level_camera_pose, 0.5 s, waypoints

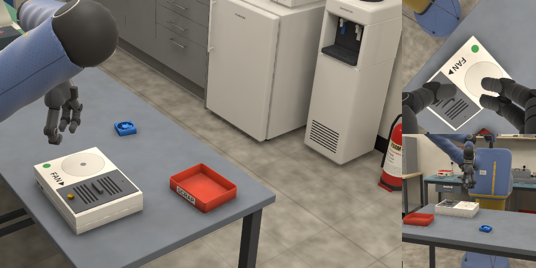R -341 836 1378, 0 100 0, 21 0 98, 36, tips 0 -31 158, 15 28 160, -15 28 160. Camera 1020, 2 51 86, 100 -5 0
R415709595500600500521500598036t500500500i500500500m500500500

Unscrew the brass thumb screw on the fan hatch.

R426725560500600500564500577036
